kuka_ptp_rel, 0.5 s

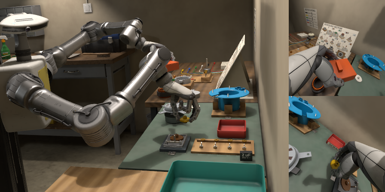R joints 54 60 -23 99 -132 99 -129, 666 -327 67, -1 0 -100, 93 -37 0, 31, tips 15 27 134, 26 75 136, 6 75 136, -11 46 62. L joints 98 72 -79 103 -108 52 -74, 689 147 194, 30 -60 -74, -89 -45 0, 67, tips 12 -9 134, 25 -92 135, 6 -93 135, -11 -93 131. Torso joints 533. Camera 399 -1540 496, 10 96 -26, 99 -12 -8

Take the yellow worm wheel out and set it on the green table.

R: PTP_REL {A1 -1.31, A2 -2.91, A3 -3.40, A4 -0.77, A5 -3.38, A6 -2.98, A7 2.35}
R: GRIP(16.4)
L: PTP_REL {A1 -0.02, A2 0.07, A3 0.01, A4 0.06, A5 0.00, A6 -0.03, A7 0.01}
L: GRIP(52.8)
L: SET_thumb({thumb_x -0.5, thumb_y 0.0, thumb_z 0.0})
